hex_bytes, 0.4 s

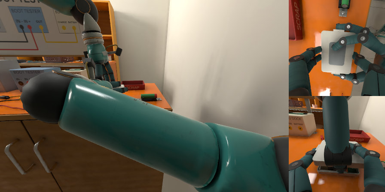R -145 114 352, -11 26 96, 98 -11 14, 89, tips 0 -55 146, 12 29 145, -12 72 144. L -140 108 359, 15 99 2, 11 0 -99, 72, tips 0 45 145, 12 -44 147, -12 -44 147. Base. Camera 164, 0 38 93, 100 0 0

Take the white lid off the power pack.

800800800800800800000800762800800A097F98008398198008008008008008008C4800800800800800800800800800800800800
